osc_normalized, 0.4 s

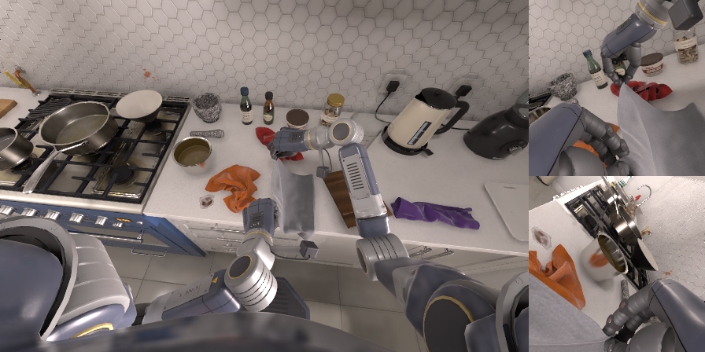R 523 2 572, 28 24 -93, 6 96 27, 0, tips 16 45 122, 24 54 125, 6 52 124, -10 43 56, -22 42 51. L 309 2 572, 33 -23 -92, -92 -28 -27, 0, tips 16 -46 122, 24 -54 125, 6 -51 123, -10 -43 56, -22 -42 50. Base. Head 6 57. Camera 102 7 1095, 54 5 -84, 10 -100 0

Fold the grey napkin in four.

[0.002, 0.049, -0.042, -0.010, 0.001, 0.012, 1.00, 0.000, 0.000, 0.000, 0.000, 0.000, 0.000, 0.000, 0.000, 0.000, 0.000, 0.000, 0.000, 0.000, 0.000, 0.000, -0.001, 0.048, -0.041, -0.001, 0.017, 0.015, 1.00, 0.000, 0.000, 0.000, 0.000, 0.000, 0.000, 0.000, 0.000, 0.000, 0.000, 0.000, 0.000, 0.000, 0.000, 0.000, 0.000, 0.000, 0.000, 0.000, 0.000]
